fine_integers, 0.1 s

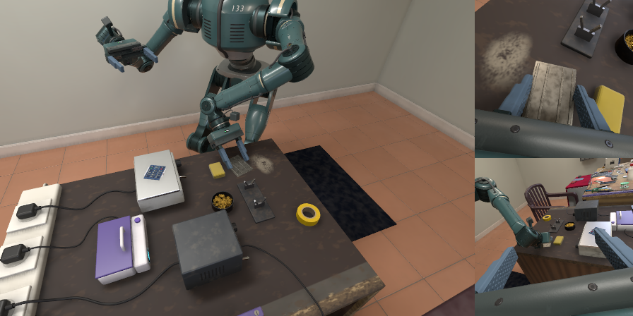R 451 -145 265, 34 92 -17, 94 -35 0, 110. L 494 240 16, 37 66 -66, 87 -49 0, 59. Camera 1046 478 574, -68 -30 -67, -42 91 2
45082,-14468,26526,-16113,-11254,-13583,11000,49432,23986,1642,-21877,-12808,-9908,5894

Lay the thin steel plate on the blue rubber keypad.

45103,-14469,26516,-16115,-11252,-13581,11000,49633,23835,2940,-21891,-12716,-9908,4601
